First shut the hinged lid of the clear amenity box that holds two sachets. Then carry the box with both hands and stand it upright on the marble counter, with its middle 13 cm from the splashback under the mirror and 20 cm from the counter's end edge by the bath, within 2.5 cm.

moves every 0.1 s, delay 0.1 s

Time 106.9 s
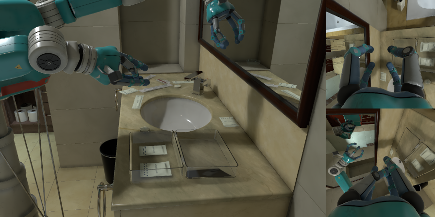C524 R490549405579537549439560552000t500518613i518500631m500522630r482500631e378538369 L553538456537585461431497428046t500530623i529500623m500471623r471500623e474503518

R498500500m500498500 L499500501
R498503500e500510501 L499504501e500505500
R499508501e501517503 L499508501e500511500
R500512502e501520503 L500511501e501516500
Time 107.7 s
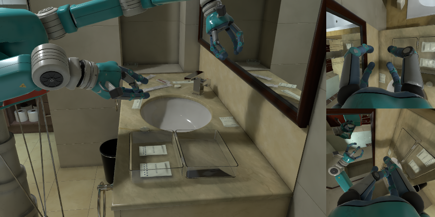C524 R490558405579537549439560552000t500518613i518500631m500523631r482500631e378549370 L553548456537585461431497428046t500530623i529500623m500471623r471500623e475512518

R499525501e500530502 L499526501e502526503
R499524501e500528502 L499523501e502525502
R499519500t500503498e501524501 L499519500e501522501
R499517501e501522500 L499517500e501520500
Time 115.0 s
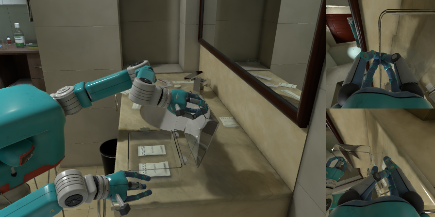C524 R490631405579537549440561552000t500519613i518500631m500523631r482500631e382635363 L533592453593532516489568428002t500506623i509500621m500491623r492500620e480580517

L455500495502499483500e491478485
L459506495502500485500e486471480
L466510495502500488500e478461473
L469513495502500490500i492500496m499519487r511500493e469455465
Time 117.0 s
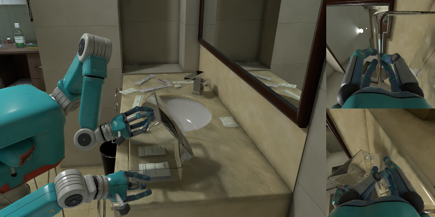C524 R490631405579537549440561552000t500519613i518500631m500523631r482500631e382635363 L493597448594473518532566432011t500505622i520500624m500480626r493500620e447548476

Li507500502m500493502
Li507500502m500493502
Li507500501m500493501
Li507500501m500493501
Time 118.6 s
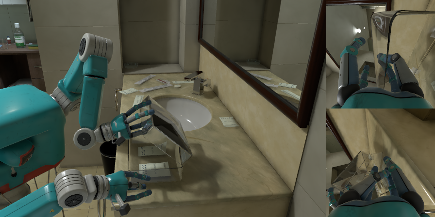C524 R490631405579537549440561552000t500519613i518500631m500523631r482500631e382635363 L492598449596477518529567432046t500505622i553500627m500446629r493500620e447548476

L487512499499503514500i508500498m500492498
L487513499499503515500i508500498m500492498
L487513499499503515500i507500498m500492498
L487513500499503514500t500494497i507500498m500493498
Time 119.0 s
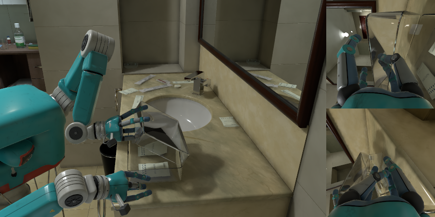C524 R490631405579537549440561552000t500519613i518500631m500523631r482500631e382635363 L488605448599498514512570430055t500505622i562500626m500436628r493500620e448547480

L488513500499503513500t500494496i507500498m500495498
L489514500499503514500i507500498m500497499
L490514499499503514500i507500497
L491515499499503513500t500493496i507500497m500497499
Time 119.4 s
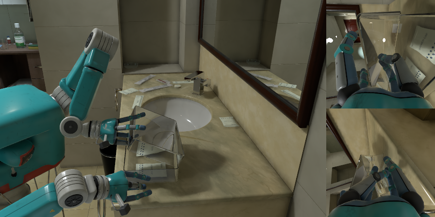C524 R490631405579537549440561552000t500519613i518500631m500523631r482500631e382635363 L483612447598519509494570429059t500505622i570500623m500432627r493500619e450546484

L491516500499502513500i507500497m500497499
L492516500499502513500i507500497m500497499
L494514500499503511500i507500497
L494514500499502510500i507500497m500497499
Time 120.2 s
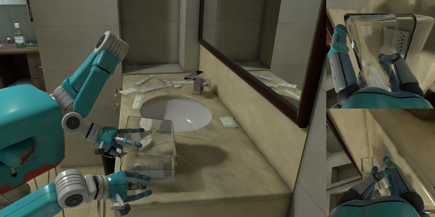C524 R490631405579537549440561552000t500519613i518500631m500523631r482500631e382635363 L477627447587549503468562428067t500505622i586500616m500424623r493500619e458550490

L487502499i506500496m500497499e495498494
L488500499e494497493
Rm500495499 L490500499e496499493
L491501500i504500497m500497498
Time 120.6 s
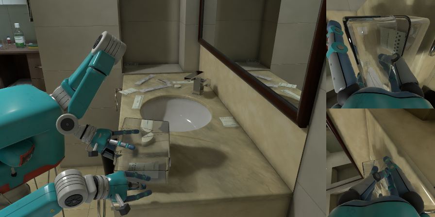C524 R490631405579537549440561552000t500519614i518500631m500524632r482500631e382635363 L472629446586551502466562429071t500505622i592500612m500420621r493500619e456550487

Rt500503497m500496499 L488500500
Rm500496499 L486497499m500497498
L487496499i502500498
Rm500495499 L490496500i502500498m500497498
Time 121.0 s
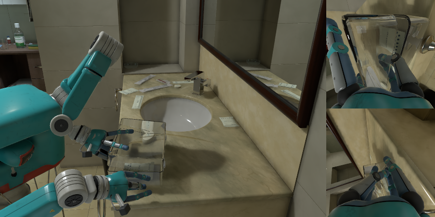C524 R490631405579537549440561552000t500519613i518500631m500523631r482500631e382635363 L468629446586551502466561429074t500505622i596500609m500417619r493500619e454549484

Rt500502498m500495498 Li502500498m500497498
Lm500496497
Rm500494498 L499498500m500496497
Rm500498500 Li502500498m500496497
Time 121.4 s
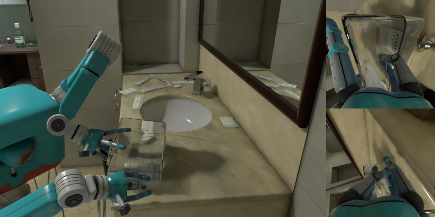C524 R490631405579537549440561552000t500519613i518500631m500522630r482500631e382635363 L466629446586551502466561429077t500505622i596500608m500414616r493500619e453549483

Rm500498500 L500493500m500495496
L502486500m500495496
L504481501499500500500m500495496
Rt500502498 L504480501i502500498m500495496
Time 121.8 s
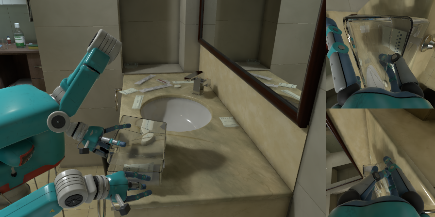C524 R490631405579537549440561552000t500519613i518500631m500523631r482500631e382635363 L467625445586551502466561429082t500505622i597500608m500409612r493500619e453548485

L503484500m500495496
L501491500m500496496
hold
Li502500498m500498498
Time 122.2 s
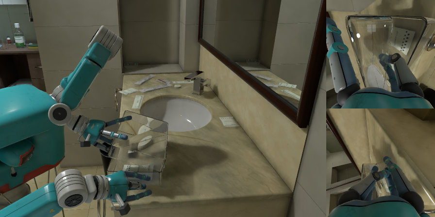C524 R490631405579537549440561552000t500519613i518500631m500523631r482500631e382635363 L468620445586551502466561428087t500505622i597500608m500404608r493500619e453546491

hold
Rt500503498 Lt500504500r497500500
Li502500498
Rm500496500 Lt500508503i502500498r494500503
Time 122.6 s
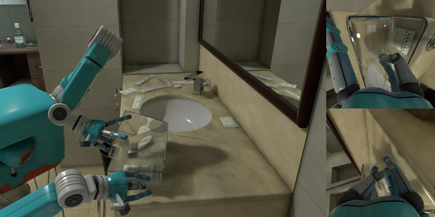C524 R490631405579537549440561552000t500519613i518500631m500523631r482500631e382635363 L468620445586551502466561428091t500507622i598500607m500402606r492500620e453546491

Rt500502498 Lt500510504i502500498r493500503
Rm500496499 Lt500510504i502500498r493500503
Rm500494499 Lt500511503i502500498r493500503
Rm500495499 Lt500510503i502500498r493500503
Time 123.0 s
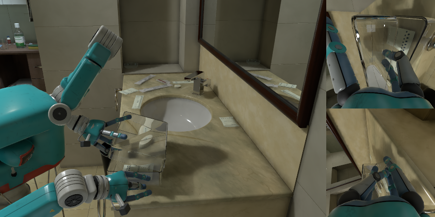C524 R490631405579537549440561552000t500519613i518500631m500524631r482500631e382635363 L468620445586551502466561428102t500518626i600500605m500402606r485500622e453546491

Rm500494498 Lt500508501r493500502
Rm500495498 Lt500505500r493500502
Rt500502498m500495498 Lt500502498r493500502
Rm500498500 Lt500502498r493500502
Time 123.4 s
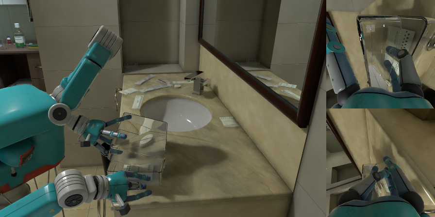C524 R490631405579537549440561552000t500519613i518500631m500523630r482500631e382635363 L468620445586551502466561428112t500527627i601500603m500402606r477500625e453546491

Lt500503498r494500501
Rm500497500 Lt500504499r495500501
Rt500502498 Lt500505499r495500500
Lt500505499r495500500
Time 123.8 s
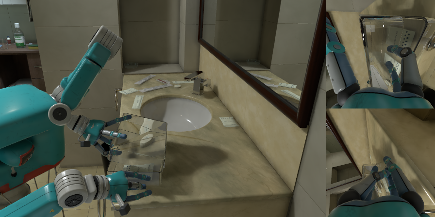C524 R490631405579537549440561552000t500519613i518500631m500524631r482500631e382635363 L468620445586551502466561428115t500531625i602500603m500402606r470500627e453546491

Lt500505500
Lt500506500r496500500
Lt500507500r496500500
Lt500506499
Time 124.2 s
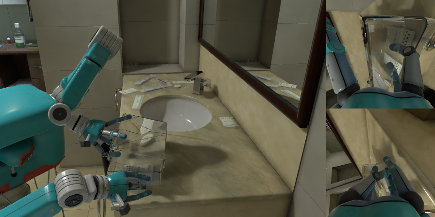C524 R490631405579537549440561552000t500519613i518500631m500524631r482500631e382635363 L468620445586551502466561428122t500537625i602500603m500402606r466500627e453546491

Lt500506499r497500500
Lt500507499r497500499
Lt500509500r497500499
Lt500509499r497500499
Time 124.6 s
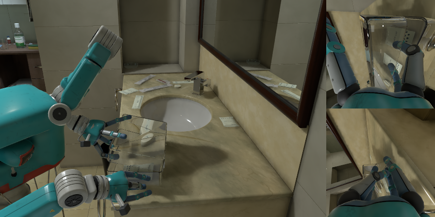C524 R490631405579537549440561552000t500519613i518500631m500524631r482500631e382635363 L468620445586551502466560428126t500545624i602500603m500402606r462500626e453546491

Lr495500500
Lr493500500
Lt500501500r493500500
Lr493500500
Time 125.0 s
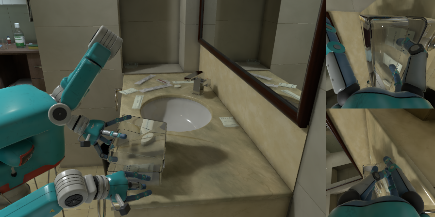C524 R490631405579537549440561552000t500519613i518500631m500524631r482500631e382635363 L468620445586551502466560428126t500553623i602500603m500402606r456500626e453546491

Lt500498500r493500500
Lt500500499r493500500
L498499501t500502499r495500499
L495499501t500504499
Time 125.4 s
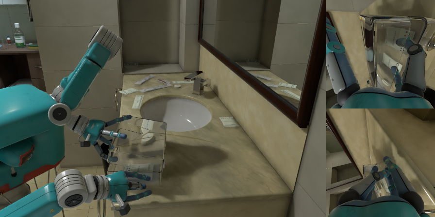C524 R490631405579537549440561552000t500519613i518500631m500524631r482500631e382635363 L468620445586551502466561428126t500552623i602500603m500402606r448500626e453546491

Rm500497499 L491500501t500504499r497500499
L488500501t500503499r497500499
L486500501t500505498r497500499e490496491
L483499501t500503499r497500499
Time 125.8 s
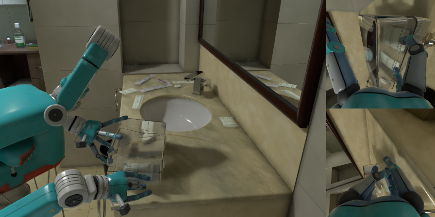C524 R490631405579537549440561552000t500519613i518500631m500523631r482500631e382635363 L464621446586551502466561428126t500557622i602500603m500402606r444500625e451545489

L483497502r497500499
L486497502t500499500r497500499
L491497501
Rt500502498 L495498501r499500499
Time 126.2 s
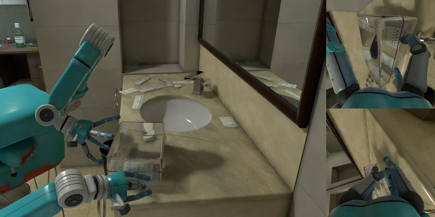C524 R490631405579537549440561552000t500519613i518500631m500523630r482500631e382635363 L458620446586551502466561428126t500559621i602500603m500402606r441500624e447543485

hold
hold
hold
R497498501 L498485502497497503500t500501503i463500520m500534517r508500500
R495499502 L496472505493495506500t500496503i459500520m500538517r512500500
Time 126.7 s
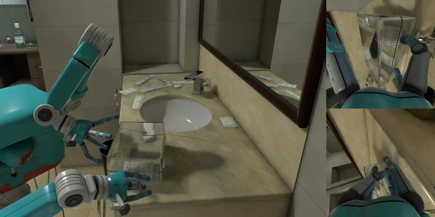C524 R490631405579537549440561552000t500519612i518500631m500523630r482500631e382635363 L457620446586552502466560428126t500559621i601500604m500402607r440500623e446543485

R494499503500501500500 L498468510490493508500t500496502m500533513r512500500
R493500502 L502471514489491510500t500498500i480500504m500519503r512500500e513499544
R493500502m500497500 L507478517489491511500t500501500i486500501m500514501r512500500e521508544
R493499502501501500500 L511485520489491510500t500501500i487500500m500513500r505500500e521513544
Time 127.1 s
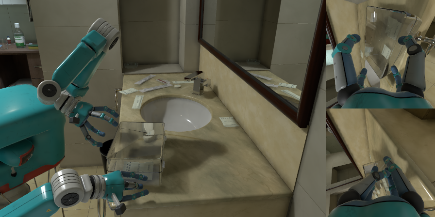C524 R487632405579537548440561552000t500519612i518500631m500523630r482500631e381637362 L457608450578563503468543416103t500556623i560500623m500440623r454500623e449540501

R493499502 L515492523489490510500t500497500i488500500m500512500r505500500e518515544
R493500502500501500500m500496499 L516495524488490510500t500493500i488500500m500512500r504500500
R493499503 L518498524488491510500t500490500i488500500m500512500e519526545
R493499503500501500500m500493498 L519499525488491510500t500489500i494500500m500505500r502500500e518531545
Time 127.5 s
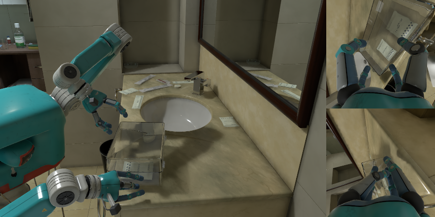C524 R485632406580537547441560554000t500519613i518500631m500524631r482500631e379639360 L463605460567575501476522406085t500553623i546500623m500454623r461500623e457547522

R493500502m500497499 L519500525489490510500t500490500i495500500m500505500e511530545
R492500502 L518500525489490510500t500490500i496500500m500504500e504528543
R493500502501501500500 L517500524488491510500t500500499i493500499m500507499r505500499
R493499502 L516500523488491510500t500496499i487500498m500513498r511500498
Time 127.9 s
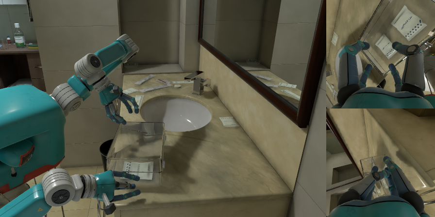C524 R482633407581537546441560555000t500519612i518500631m500523630r482500631e377640359 L471606471554584495488502401066t500540624i539500623m500461623r462500623e462560542

R493499503500501500500 L514500522489491510500i498500500m500502500r502500500
R493500502 L513501520489491510500t500492499i495500499m500505499r505500499
R493500502m500497500 L513502520488491510500t500498500i506500501m500494501r494500501
R493500502500501500500 L512502520488490510500
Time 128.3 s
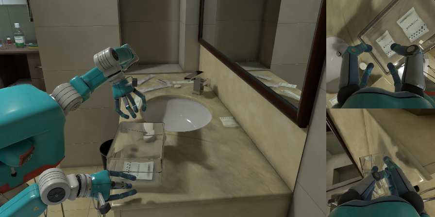C524 R479633408581537545442560556000t500519612i518500631m500523630r482500631e375642358 L477607480542590485502483402055t500536622i533500622m500467622r468500622e460573557

R493499502t500502498 L511502519489490510500t500502501i505500501
R492499502500501500500 L510502518489491510500
R493500502m500496499 L510503518488491510500
R493500503501501500500 L509504518488491510500
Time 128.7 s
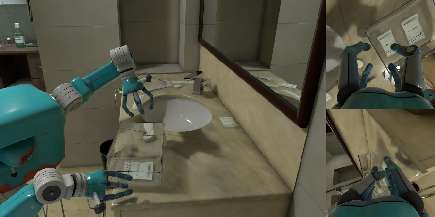C524 R476634408582537544443560557000t500519612i518500631m500524631r482500631e374644358 L482608488531592474520467408062t500538623i537500623m500463623r463500623e455585568

R493500503 L509507517489491511500
R493499502500501500500 L509509517489491511500
R493500502 L509512517488491510500
R493500502 L509516517488490510500
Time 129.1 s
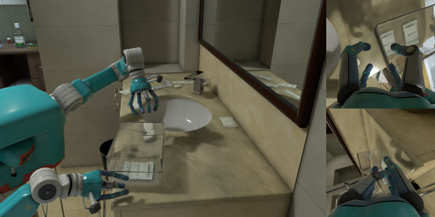C524 R473634409582536543444559558000t500519612i518500631m500523631r482500631e372646357 L486612495521590461539456419062t500538623i537500623m500462623r463500623e449595575

R493500502500501500500 L508521516489490510500
R493499502 L507526515489491510500
R494499502 L506525512491493508500e484521509
R496499502 L504519508494495505500
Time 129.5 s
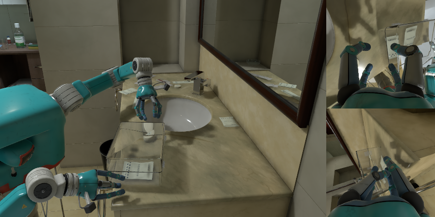C524 R470635410583537542444559558000t500519612i518500631m500523631r482500631e370647357 L489622501514584448557450434062t500538623i537500623m500462623r463500623e440604581

L502510504497498502500
R499499500 L500503502499499501500
R499499500
hold
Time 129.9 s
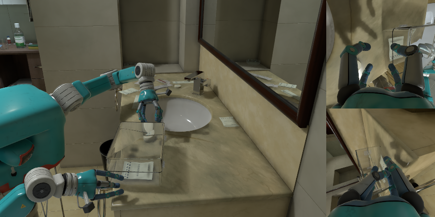C524 R470635410583537542444559558000t500519612i518500631m500523631r482500631e370648356 L490627503513583445561450438062t500538623i537500623m500462623r463500623e437609582

R499499501 L499499500
R501501505 L500506498
R502503509m500497499 L501514497
R502504511 L501520496
R502503513 L500522494e496492502
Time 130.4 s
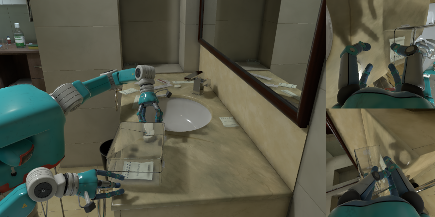C524 R470636412583537542444559558000t500519612i518500631m500523631r482500631e370648358 L491630502513583445560450438062t500538623i537500623m500462623r463500623e437608582

R502501513 L500517490
R501500512 L500510486
R501498511 L498503487
R502499510 L496500490
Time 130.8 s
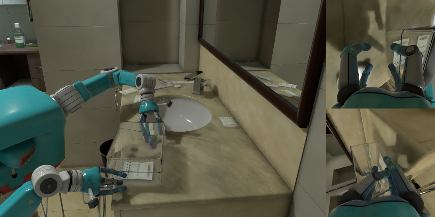C524 R471637417583537542444559558000t500520612i518500631m500523630r482500631e373650361 L491638497512583445561450438062t500538623i537500623m500462623r463500623e438605582

R503499510 L496499491
R503498512m500498500 L495498490
R502495512t500502498 L496496491t500505501r494500501
R501490512m500499501r495500501 L497492493t500507501r490500501
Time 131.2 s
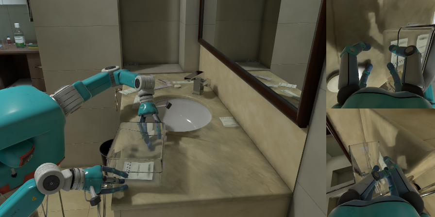C524 R472638418583537541445559558000t500519613i518500631m500520629r487500630e374650362 L490638495513583445561450439057t500532622i537500623m500462623r470500622e439604581

R501483512 L497485494t500509502r487500502
R500476512t500502497r493500502 L497480494t500510502r485500502
R499474512r492500502e508490507 L497479494t500512502r483500502
R500475511t500503496m500499501r491500502 L497479494t500513502r482500502e507497497
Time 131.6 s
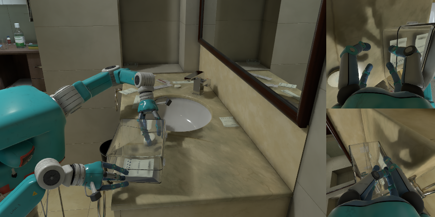C524 R472633418583538540444560558000t500517614i518500631m500520630r487500629e376646361 L490633495513583445561450439056t500532622i537500623m500462623r471500622e440603581

R499479512t500503496r493500501 L496481494t500514502r480500502e508501496
R499484512t500503496m500502501r491500502 L497486494t500515502r479500501e506499497
Rm500500501r489500502 L497492494t500515502r478500501
R500491512t500504495 Lt500515502r477500500
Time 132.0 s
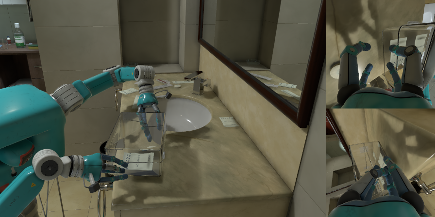C524 R472627418583539540444559558000t500515614i518500631m500519631r487500629e378643362 L490627494513583445561450439058t500534622i537500623m500462623r469500623e441603580

Rr488500503 Lt500515502r477500500
Lr477500500
Lt500515501r477500500
Rt500504495m500502501r485500503 Lr477500500
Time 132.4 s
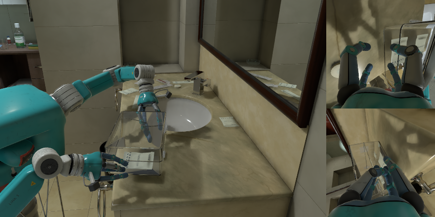C524 R473626418583538540444559558000t500514614i518500631m500518631r487500629e378642362 L490626495513583445561450439061t500537623i537500623m500462623r466500623e441603580

Rr484500503e502491497 Lr476500500
Rr483500503e501481489
Rt500505495m500499499r482500503e501476487 L496497493r476500499
R500495514m500498499r481500503e502476489 L498497493r476500499
